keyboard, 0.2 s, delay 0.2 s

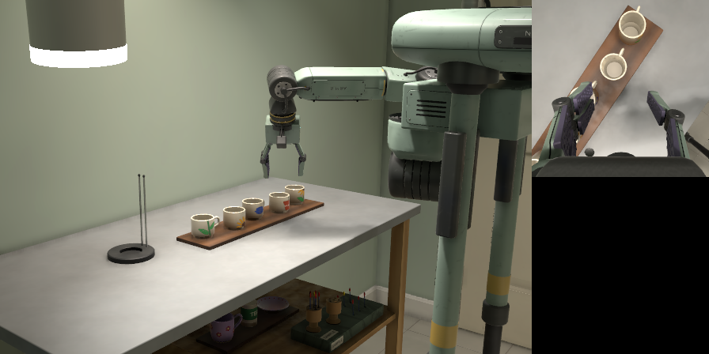R 47 354 1578, 4 93 36, 100 -1 -8, 76. Base. Camera 495, 0 23 97, 100 0 0

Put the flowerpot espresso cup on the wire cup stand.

> a2 f13 w9 i2 e4
